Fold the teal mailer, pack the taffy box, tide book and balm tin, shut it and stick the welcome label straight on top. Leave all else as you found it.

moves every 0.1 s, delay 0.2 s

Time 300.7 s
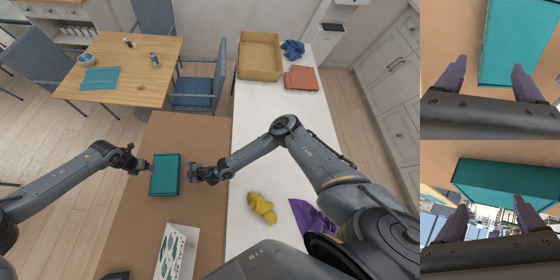C565 R461698295431568526502537407074e566608310 L411689294511599501599489502074e389574236

hold
hold
hold
B500500501
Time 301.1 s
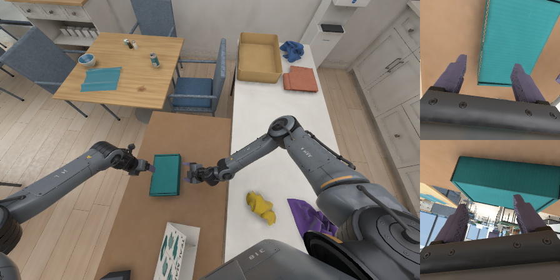C565 R461700295431568526502537407074e565607309 L411690293511599500599489502074e390574236

B502502511
B504505528
B506508545
B507510555
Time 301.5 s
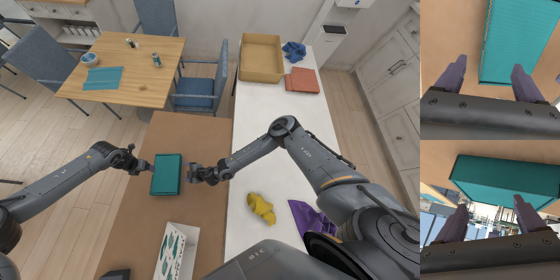C565 R462700295432568526502537407074e566607309 L412690294511599500599489502074e390574238

B507510555
B506508546
B504505530
hold
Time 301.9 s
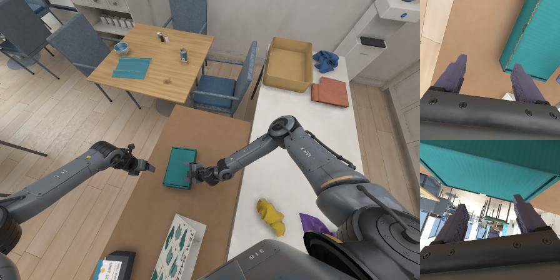C565 R461699295431568526502537407074e568607308 L411690293511599500599489502074e391574239

hold
hold
hold
hold
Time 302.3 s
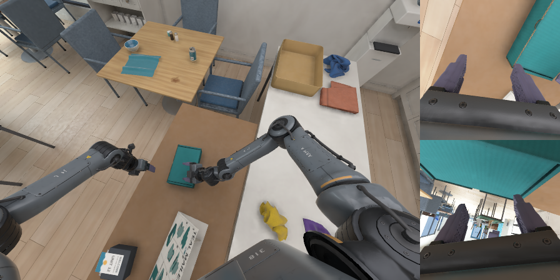C565 R462700295432568526502537407074e565607309 L411690294511599501599489502074e389574236

hold
L499500498500500500484
L494501489500500498500
L488502477500501497500
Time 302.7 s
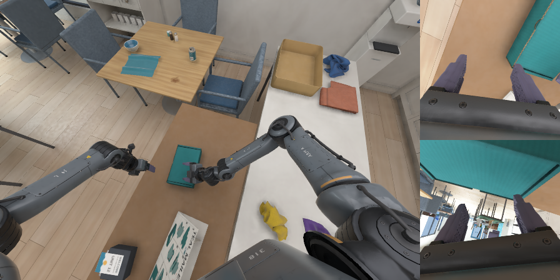C565 R461699295431568526502537407074e565607309 L411690293511599500599489502074e390574236

L482503465499502495500
L478504457499502494500
L475505453499502493500e477504455
L475505452499502493500e480504455
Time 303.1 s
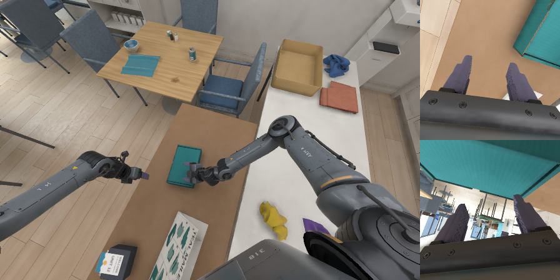C565 R461699295431568526502537407074e565607309 L405691282517599499599483500058e384574228

L477505452499502493500e484503456
R502500501500500499500 L478504453499502493500e487506456
R513501503498500495500 L477504453499502494500e490504461
R527502506496500491500 L477505452500502494500
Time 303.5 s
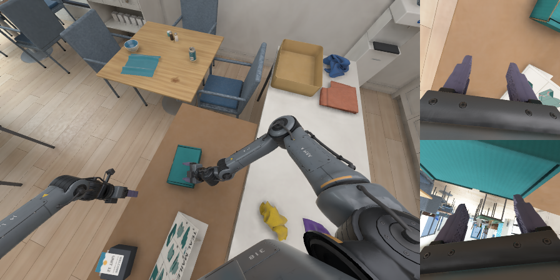C565 R461700295432568526502537407074e565607309 L394693260527596498596473498058e375575209

R542503511495500486500 L478505453500502493500e495503464
R551504513493500481500 L478505452499502493500
R555504513492500480500e519475509 L477505453499502493500
R556504513492500480500e514475508 L477505453499502493500
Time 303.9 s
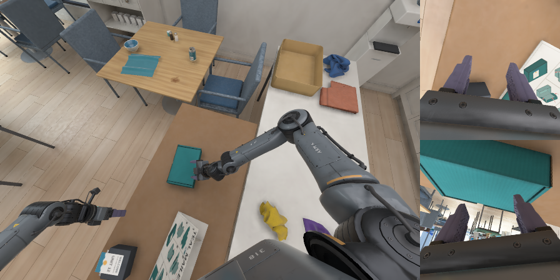C565 R476700298444580521508530405074e572602312 L384695239536593496593464495058e371576191

R557504513492500479500e510478506 L477505452500502494500e500505478
R557503513492500479500e507481505 L477504452500502494500
R557502513492500479500e505482505 L477505452499502493500
R555502513493500480500 L477505454500502493500
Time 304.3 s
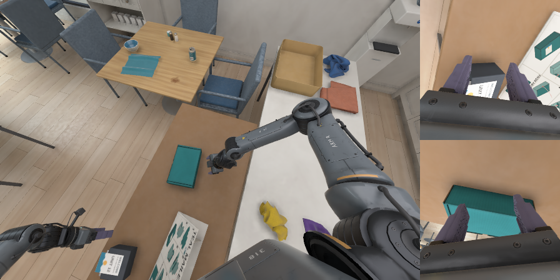C565 R501702304471595511515516402074e579592315 L374698217545589495589454492058e371578181

R544501511494500484500 L478505453500501494500e501512498
R530501506496500488500 L480506453499501494500e504517502
R515501503498500493500 L488510465500501496500e503519504
L497512480500501498500
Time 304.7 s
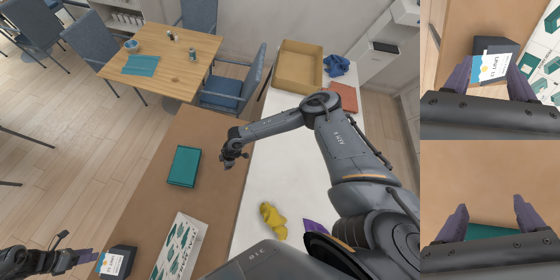C565 R522702309496600501517502401074e582586317 L364700196554584493583445490058e372581178

R501500501 L501508491
hold
hold
L500500500
